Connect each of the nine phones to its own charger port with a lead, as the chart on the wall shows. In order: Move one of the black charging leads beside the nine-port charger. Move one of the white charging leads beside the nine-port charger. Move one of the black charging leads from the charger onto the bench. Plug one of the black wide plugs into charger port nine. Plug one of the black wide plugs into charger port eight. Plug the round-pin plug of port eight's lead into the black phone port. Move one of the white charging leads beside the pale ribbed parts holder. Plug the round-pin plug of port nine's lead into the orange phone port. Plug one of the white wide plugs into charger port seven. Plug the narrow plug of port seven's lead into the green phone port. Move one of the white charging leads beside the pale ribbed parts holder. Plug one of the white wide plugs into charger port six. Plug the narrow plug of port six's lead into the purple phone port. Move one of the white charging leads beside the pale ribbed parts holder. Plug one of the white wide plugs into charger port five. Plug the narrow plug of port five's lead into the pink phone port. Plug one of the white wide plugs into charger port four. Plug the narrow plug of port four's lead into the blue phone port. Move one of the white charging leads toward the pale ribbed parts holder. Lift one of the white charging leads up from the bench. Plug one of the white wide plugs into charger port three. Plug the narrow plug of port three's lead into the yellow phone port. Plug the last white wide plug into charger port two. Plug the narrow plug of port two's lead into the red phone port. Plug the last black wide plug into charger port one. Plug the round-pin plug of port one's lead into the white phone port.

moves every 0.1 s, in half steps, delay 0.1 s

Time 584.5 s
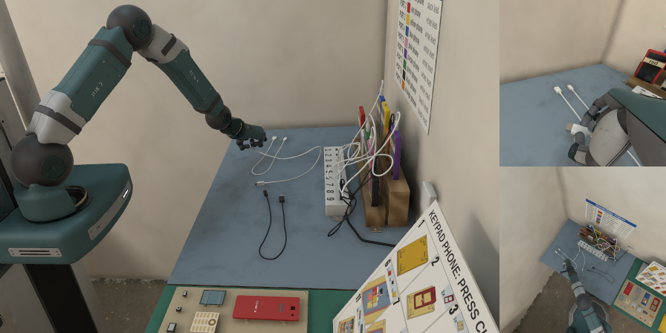C528 R492644555488588545596500527003t518533606i519559608m506544564e435530481

R503492497499498497500t501513494i502488493m500501499
R512480492497496492500t502518490i503483489
R525474486493490486500
R536478480489484478500t501519489i502482489m500501500
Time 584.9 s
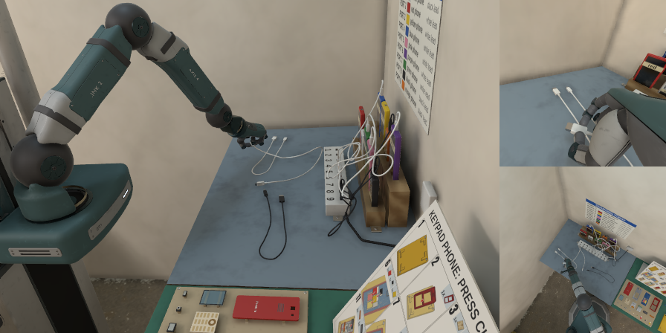C528 R493642554490589543596497529003t519534606i519559608m506544563e435529480

R545486475488482471500
R546492473486480471500
R546492473484482470500
R546490473484482470500
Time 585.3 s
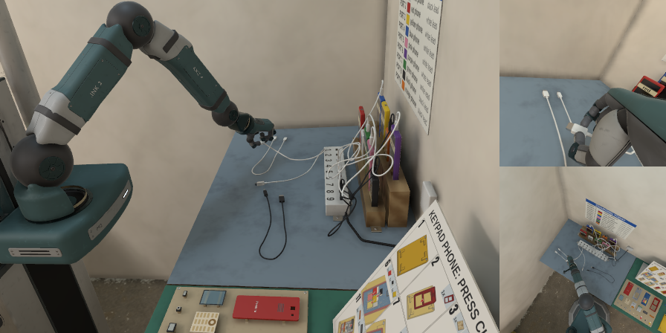C528 R501639549500593536590484541003t518534607i518559608m506545563e437528477

R543490474484482470500
R543490474482482471500
R542490476482484471500
R542490476482484471500
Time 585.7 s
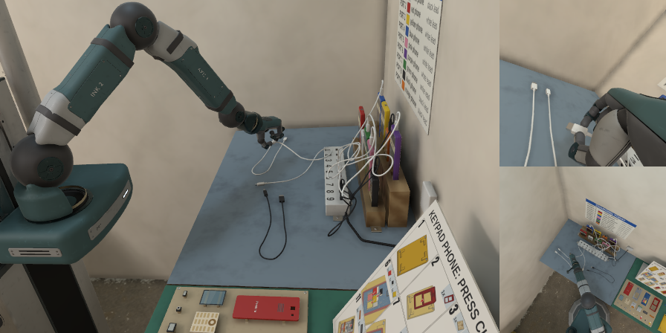C528 R512637543519595524577471557003t518534607i518559608m506545563e439528475

R540490476482484471500
R538490475480484470500
R538490475480486470500
R538490477480486470500
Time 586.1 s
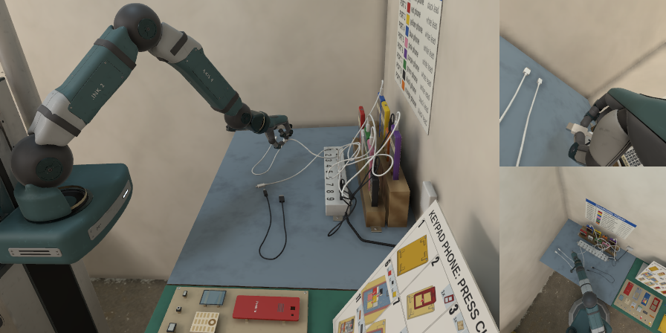C528 R520635539534593516565465568003t518534607i518559608m506545563e442529473

R537492478480486470500
R537492478479486472500
R538494477479488472500
R536492476477488471500
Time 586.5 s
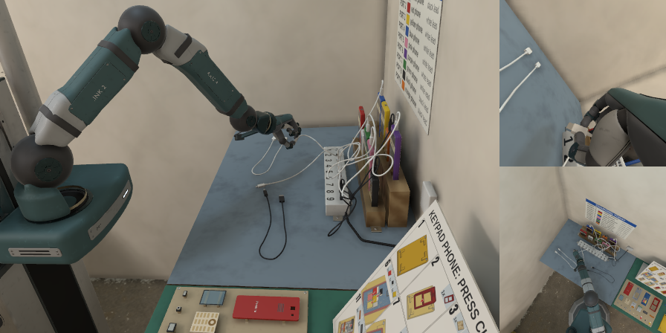C528 R529633533553584506548464580003t518534607i518559608m506545563e444530471

R533494477477488471500
R535494478477488471500
R535496478477490471500
R535496478477490471500
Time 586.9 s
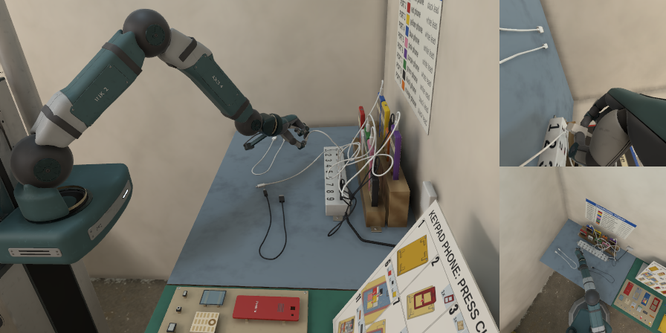C528 R537631529570572498534470589003t518534607i518559608m506545563e446532470

R533494479475490472500
R533496479475492472500
R533498477475492472500
R535500478475494472500
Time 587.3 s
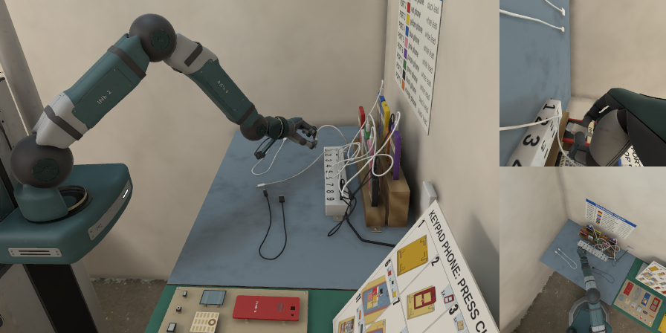C528 R543630525581558493524479595003t518534607i518559608m506545563e449535469

R539502479478496476500
R543510481482498480500
R543518485488500487500
R536524491496502494500
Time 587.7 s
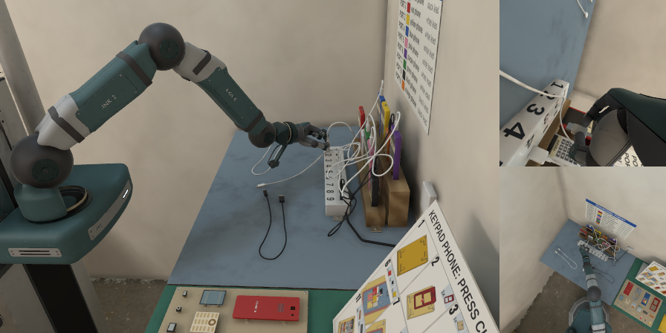C528 R553631520591540488517492598003t518534607i518559608m506545563e453539469

R526524494
R516524498500502500500
R507522499
hold
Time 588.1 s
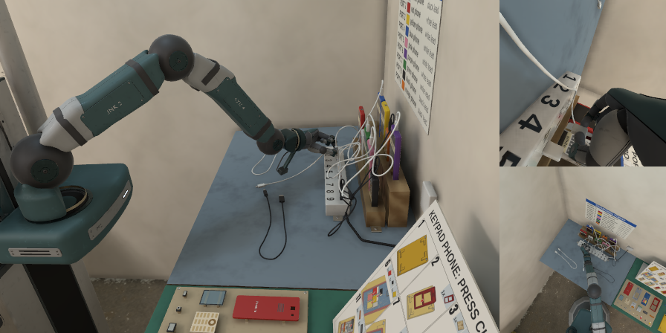C528 R558636519591539486518493598003t518534607i518559608m506545563e457546469

hold
hold
hold
R499500502494498504500
R499500502487498505500
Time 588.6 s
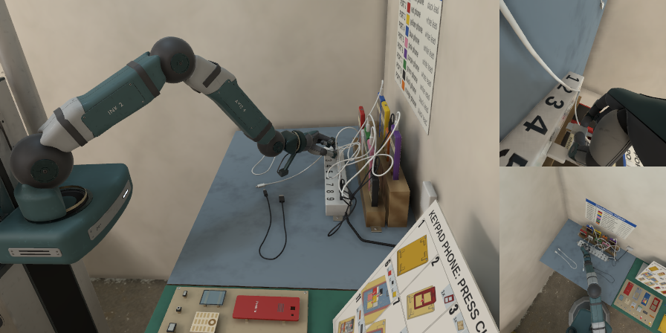C528 R558637519591539486518493598003t518534607i518559608m506545563e457547469

R500500500484496507500
R500502500484496507500
hold
R500500500497500503500
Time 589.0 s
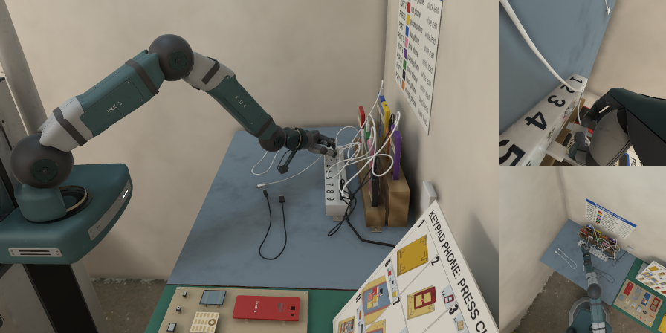C528 R558637519590541484516503599003t518534607i518559608m506545563e456546469

R500500500499500502500
hold
hold
R500504500
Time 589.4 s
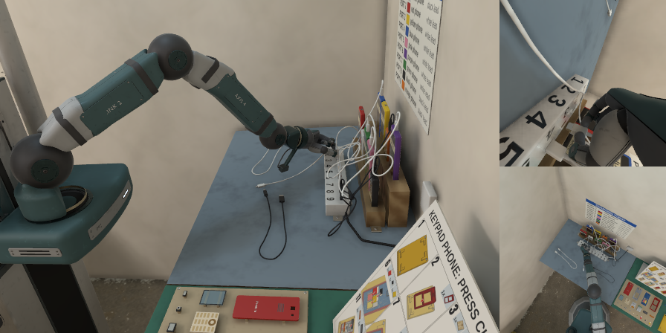C528 R558637519589542484516505599003t518534607i518559608m506545563e456545469

R501508498
R501510498
R501508498
R500508500
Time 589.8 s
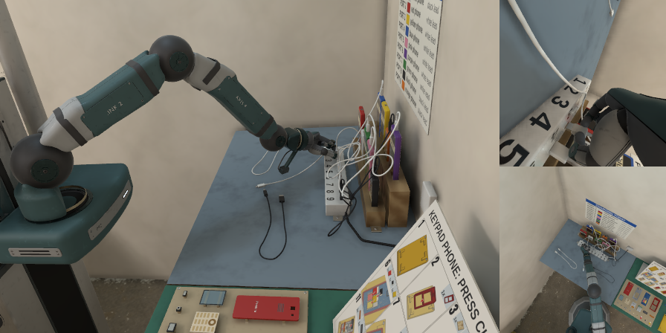C528 R558639519589542484516505599003t518534607i518559608m506545563e457546469

R500508500
hold
Ri504482487
hold
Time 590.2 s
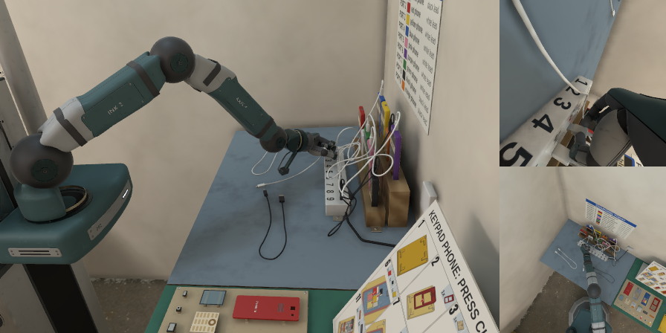C528 R558639519589542484516505599003t517534607i518559608m506545563e457547470

hold
hold
R499506497
R499510497
R499512497
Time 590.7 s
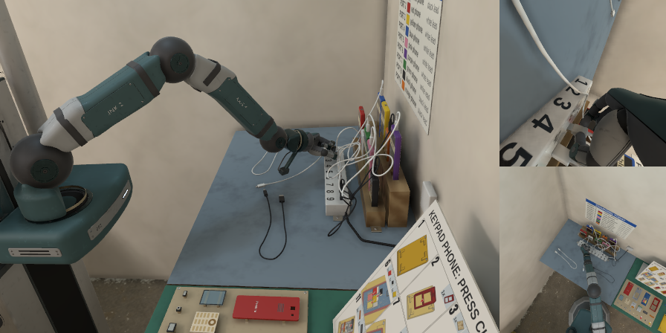C528 R558639519589542484516505599003t517534607i519559608m506545563e457547470

R502514496
R502514496
R502514496
R499514497
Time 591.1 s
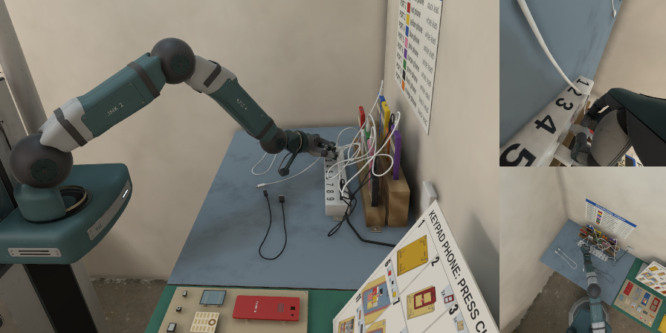C528 R558640519589542484516505599003t515534606i519559608m506545563e457548470

hold
Rt505517490i504481487
hold
hold
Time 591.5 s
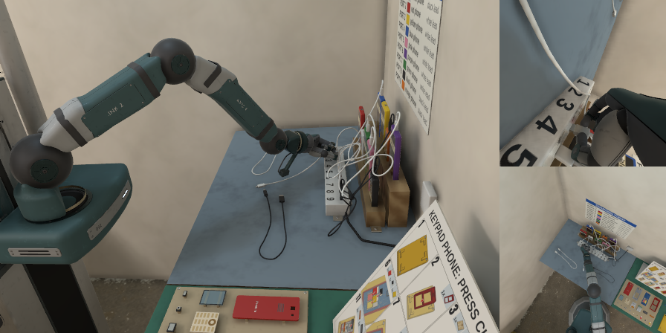C528 R558640519589542484516504599003t515535606i518560608m506545563e457548470

R502512496
R502512494
R503512493
R501512492497500501500
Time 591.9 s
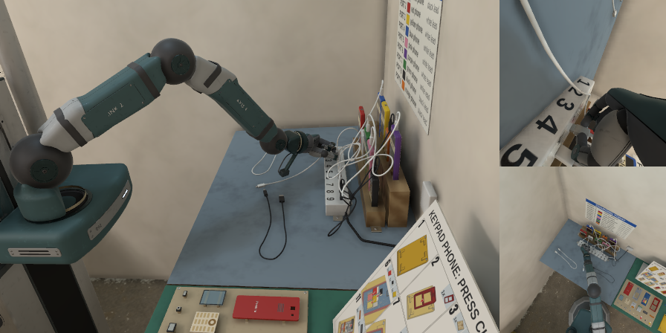C528 R558640519589542484516504599003t515534606i518560608m506545563e458548470

R502514494492498503500
R501516498490496503500
R499516497495498496500
R497516497504500491500
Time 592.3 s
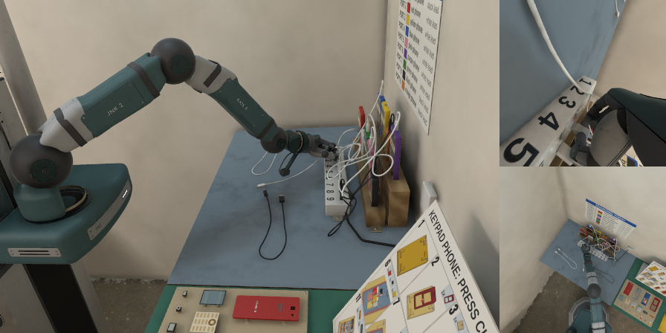C528 R558641518589541483515508599003t517534606i518560608m506545563e458548470

R498514495510504496500
R500514494513506505500
R504512495505506513500
R503512497496502516500
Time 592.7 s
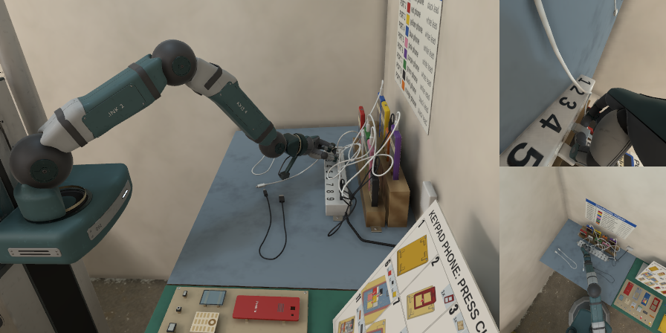C528 R558641518590540484517501599003t517534606i518560608m506545563e458549470

R501514498493498506500
R499514497495496496500
R499514497496498494500
hold
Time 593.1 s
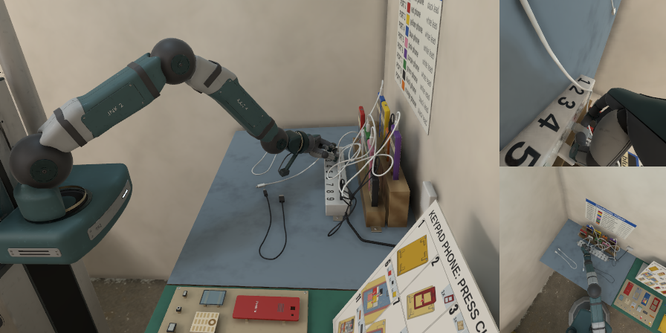C528 R558641518589543483517504598003t517534606i518560608m506545563e458548469

hold
R501510498t502514493i503485491
R501506498t501505498i501494497
Rt500499500i500501500
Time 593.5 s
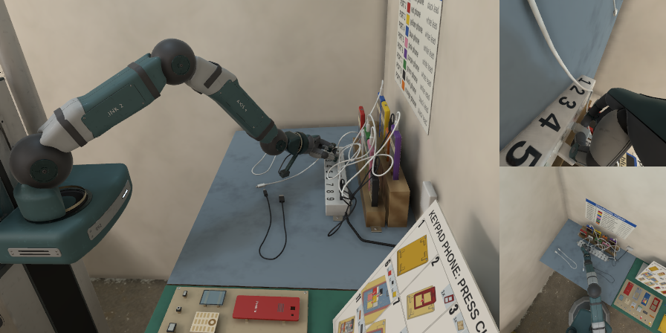C528 R558641518589542483517504599003t517534606i518560608m506545563e458548469

R499506497t500496501i499503500
Rt500496501
Rt500497501
Rt500497501
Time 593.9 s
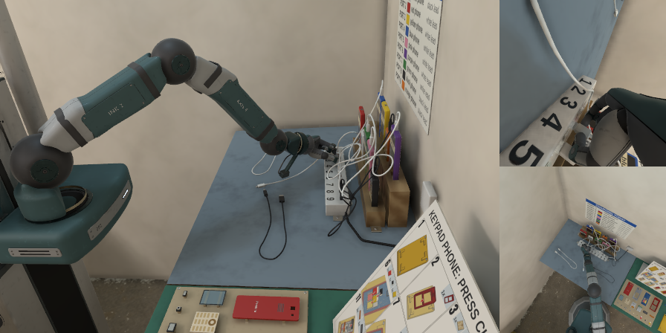C528 R558641518589542483516505599006t517533606i518562608m506545563e458548469

R502500501500500500500
R501490503t500496501
R503480503
R502472505
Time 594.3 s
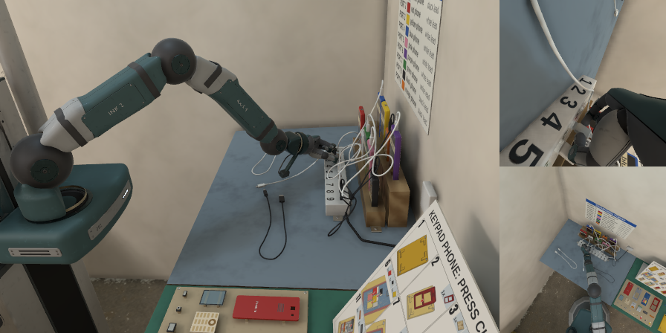C528 R558641518589542483517505599007t518532606i518563608m506545563e458547469

R500472504
R498484504
Rt500501500i500501500m500499504
Rt500502500m500498507
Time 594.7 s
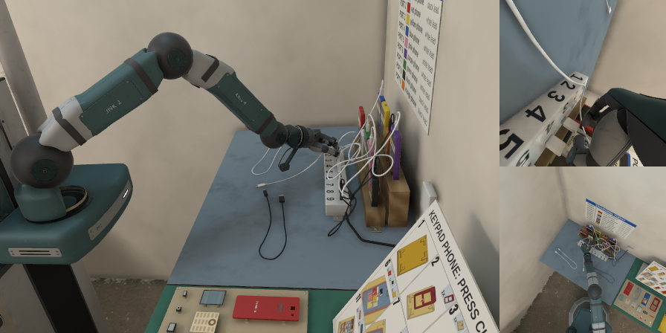C528 R558636518589542483516505599010t517529606i518563608m506545563e456544469

R502498501m500498508
R500498500m500500506
R499498497m500500504
R498500495
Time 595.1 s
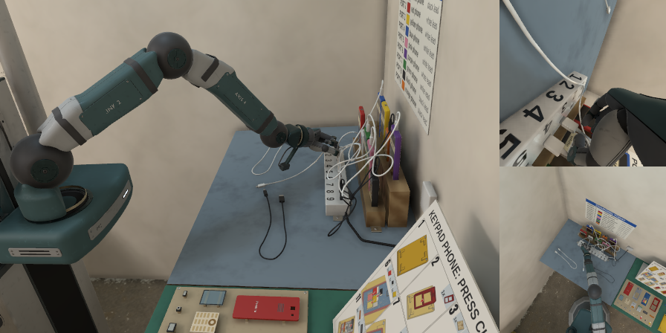C528 R559636518589542483516505599008t517530606i518564608m506543571e456544469

Rm500500502
hold
hold
Rt500505500i500495500
hold
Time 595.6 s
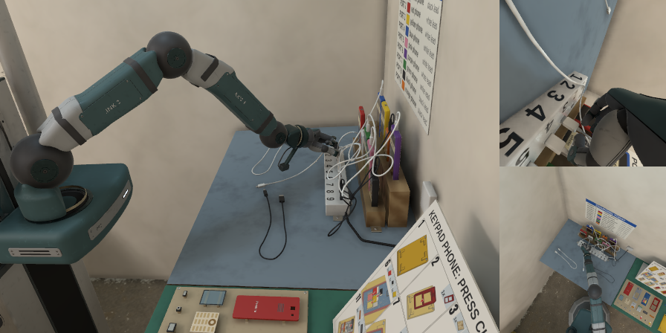C528 R558636518589542483516505599008t517531606i518564608m506543574e456544468

Rt500504500i500494500
Ri501494500
Rt500501500i501494500
Rt500496500i501494499
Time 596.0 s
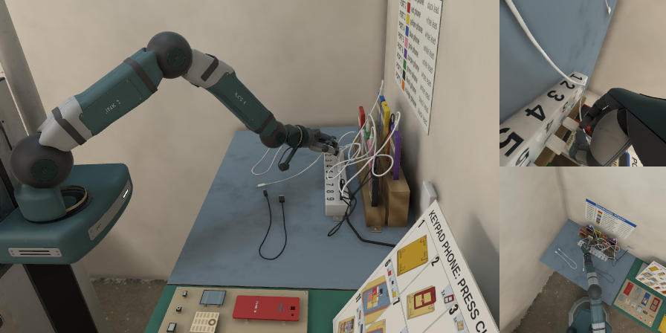C528 R558636518589542483516505599000t517536607i518558609m506543574e456544468

Rt500499499i500498498
Rt501506496i501493495m500500498
Rt501513494i502489493m500500497
Rt501513494i502489494m500500497
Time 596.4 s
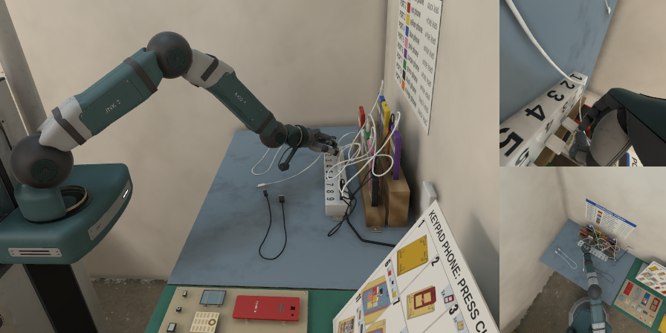C528 R558636518589542483516505599000t518535605i519553607m506543574e456544468

Rt501508496i501492496m500500497
Rt501509495i501490494m500500497
Rt501511494i501488492m500500497
Rt500514492i499487491m500500497
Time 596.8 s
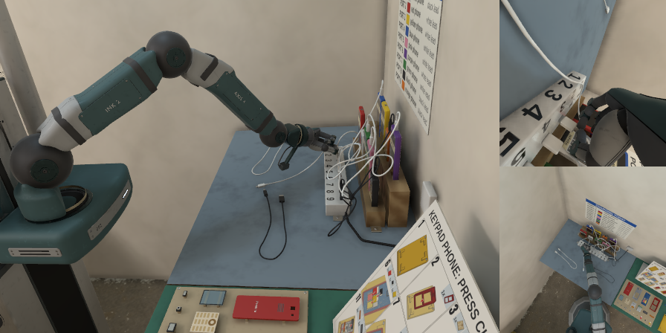C528 R558635518589542483516504599000t519537606i523553608m506543570e456544469

Rt502516491i501485490m500500497
R502504501t503517490i503483488m500500497
R503506503t503518489m500500497
R503508503t503518489i504482487
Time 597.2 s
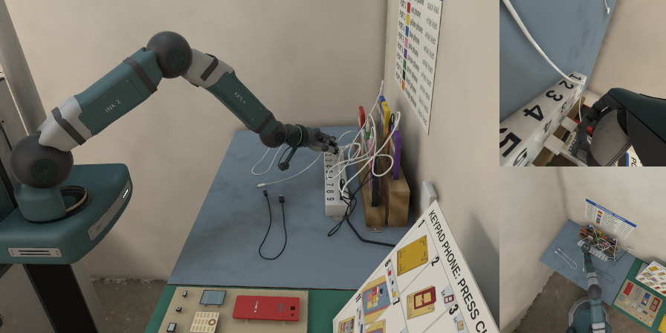C528 R558635518589542483516505599000t517538606i519552608m506543566e456544469

R502510501m500501498
R500516500
R499520497
R499524497
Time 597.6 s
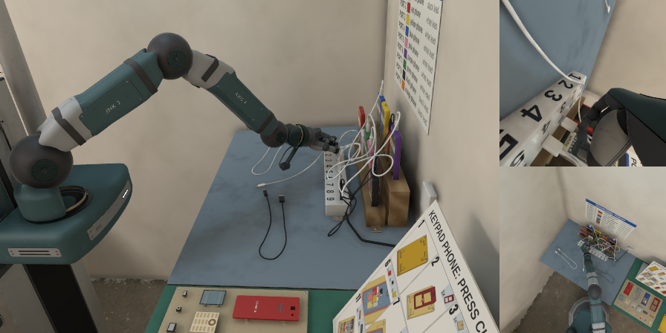C528 R559635519589541483516504599000t517538606i519552608m506544563e456545469

R500528496
R500528496
R498528495
hold
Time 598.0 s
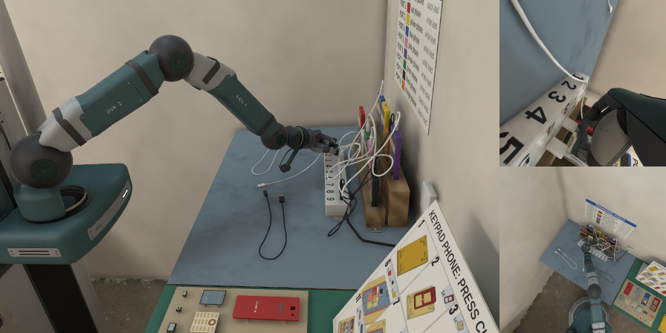C528 R559637518590541483516504599000t516539606i519552608m506544563e457546469

hold
hold
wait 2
R499510497t504516491i504484488
R500496500t503508496i502493494m500500502
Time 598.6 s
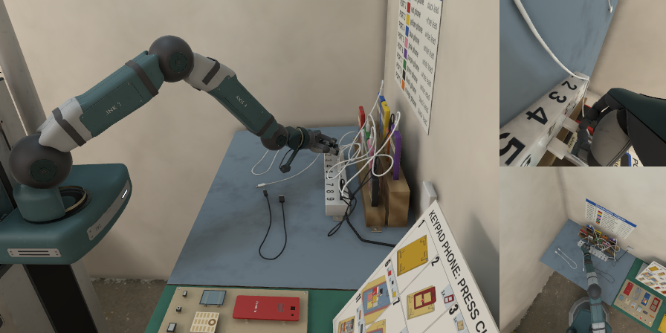C528 R559637518590541483516504599000t516539605i519552608m506544563e457546469

R500494500t502498500i500505498m500499508
R496494498t502494501i499509499m500499510
R481490503500498500500i497509499m500499508
R465486507500496500500t500495501i498506501m500500504
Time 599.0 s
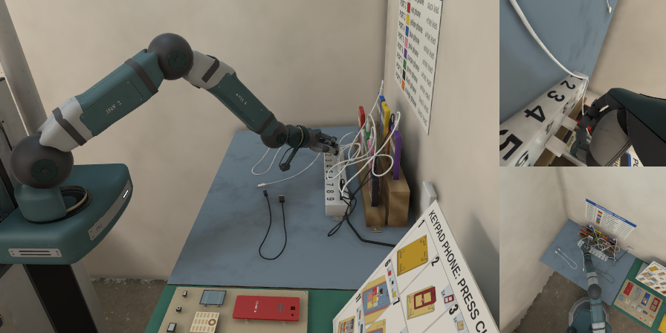C528 R559636518589542483516505599000t518536606i519558607m506543571e456545469

R446480510500494500500i499501500
R432480507500494500500i500499500
R416488498503496508500i500499500
R403502484505500515500
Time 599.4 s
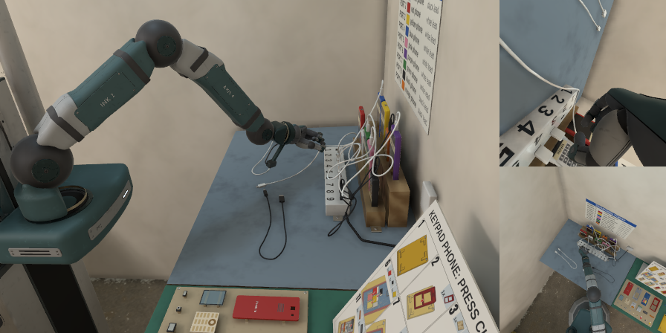C528 R547632520590542487512505599004t518533606i518561607m506543574e452538469

R390512468508504523500t500501500
R383520458508506527500
R382524456508508529500
R383526454507508531500
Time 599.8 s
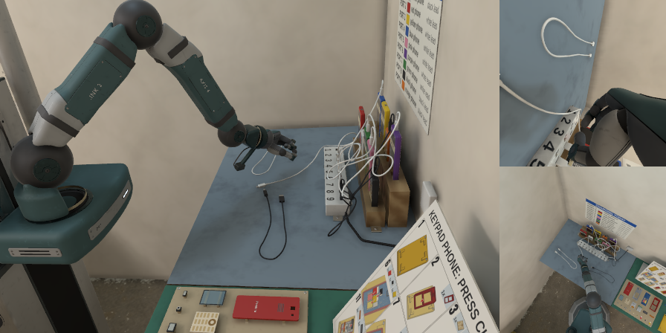C528 R523635514581557488514501599004t518533606i518561608m506543574e443527467

R385526455507510531500
R390524457506510528500
R407520464505508524500
R427516472503506519500
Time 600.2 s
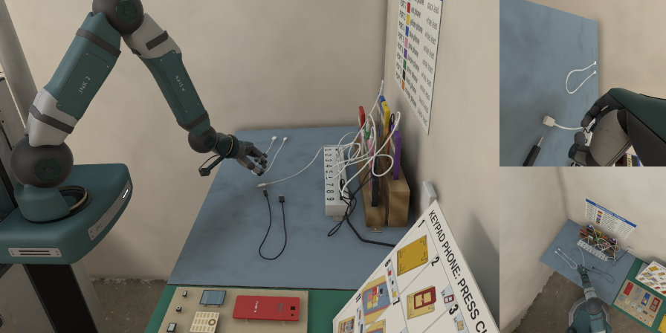C528 R502640506569571487519500598003t518534606i518561608m506543574e436519465

R459512483502504512500
R485504494
hold
hold
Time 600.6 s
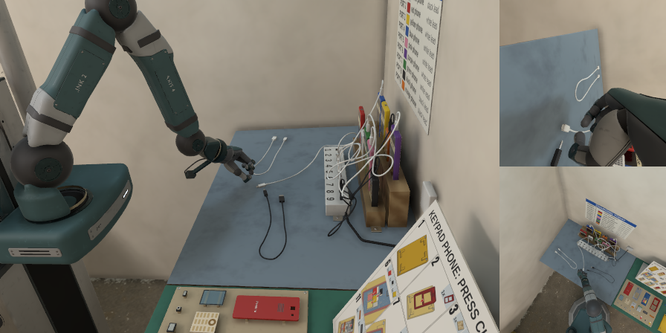C528 R492643502563577486522500598003t518534606i518561608m506543574e433517464

R517512505t499492500i499507500
R533524509500502500500
R539530512i499506500
R530528510500502500500
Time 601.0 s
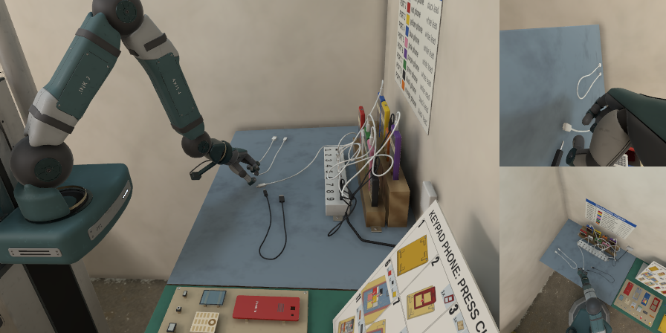C528 R496646503563577485523500597013t517527606i517567608m506543574e436519465

R519524506
R509522504
R504522502
R500520500
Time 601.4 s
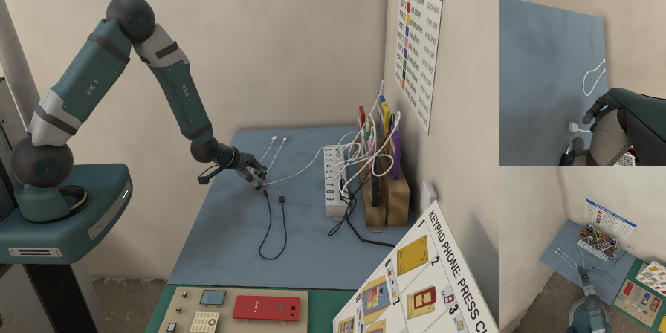C528 R500651505562577485524500597015t517526606i517568608m506543574e440524467

R500512500
hold
hold
R500500500
Rt501505500i501495500
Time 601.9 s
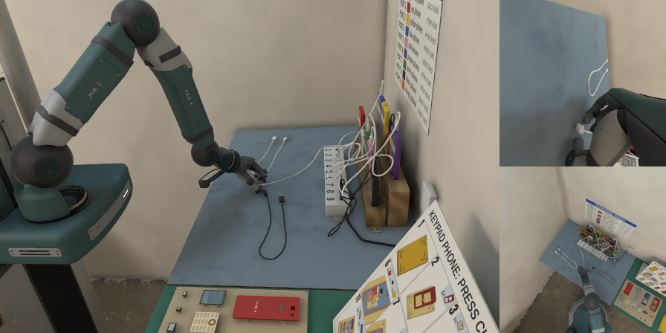C528 R500653505563577485524500597015t517526606i517568608m506543574e442526469

hold
Ri501495500
Rt500502500i500496500
hold
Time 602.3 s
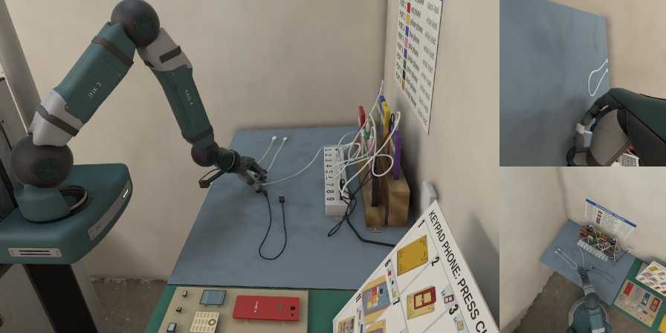C528 R500653505563576485524500597008t518530606i518563608m506543574e442526469

Rt500502500
Rt500501499i501497499
Rt500505497i501493496m500500497
R500500500502502501500i501493497
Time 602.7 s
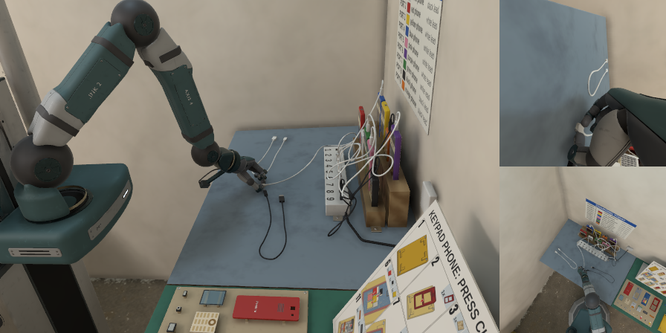C528 R500653505563577485524500597005t518532606i518560608m506543574e442526469

R501500498505508509500m500500497
R501500498509516519500t500501500i500498500m500500497
R501502498515526528500t500500501m500500497
R501502498519534534500i500499500m500500497
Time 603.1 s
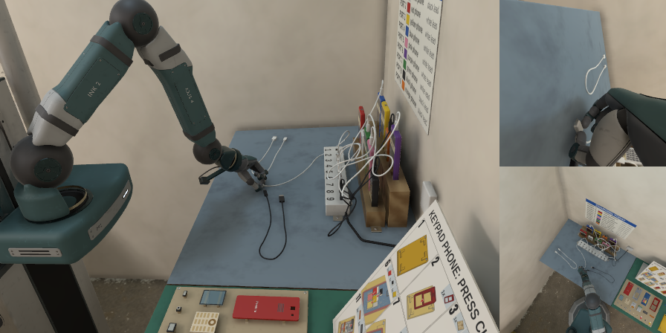C528 R500653505554582484531498595001t518534605i518558607m507543569e442526468

R503502499521542539500t500499501m500501498
R503502499523546540500
R501504498526548537500
R501504498528550533500i500499500m500500501
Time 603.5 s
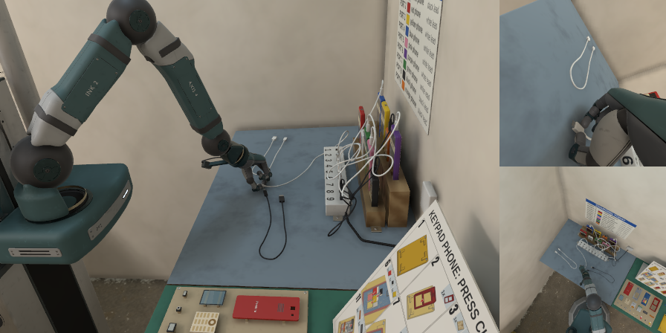C528 R499654505525596486559496581003t517533606i518558607m507544567e441524466

R499502497529550529500t501499500m500500502
R501502498531552526500i500500501m500500503
R500502496535552521500
R500502496535552519500m500500502
